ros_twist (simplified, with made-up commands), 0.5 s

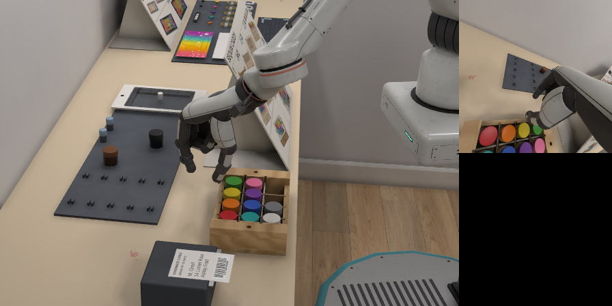R 659 241 91, 4 -1 -100, 76 -65 4, 23, tips 21 35 177, 23 97 179, 8 62 105, -14 57 94, -30 55 84. Base. Camera 801 1548 859, -13 -86 -49, -99 13 2

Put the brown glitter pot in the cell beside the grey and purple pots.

twist: {linear: {x: 0.177, y: -0.173, z: -0.009}, angular: {x: -0.01, y: 0.00, z: -0.10}}
gripper: {position: 0.023}
thumb: {thumb_x: 0.000, thumb_y: 0.000, thumb_z: 0.000}
index: {index_x: 0.000, index_y: 0.000, index_z: 0.000}
middle: {middle_x: 0.000, middle_y: 0.000, middle_z: 0.000}
ring: {ring_x: 0.000, ring_y: 0.000, ring_z: 0.000}
little: {little_x: 0.000, little_y: 0.000, little_z: 0.000}
cmd_vel: {linear: {x: 0.000, y: 0.000}, angular: {z: 0.000}}
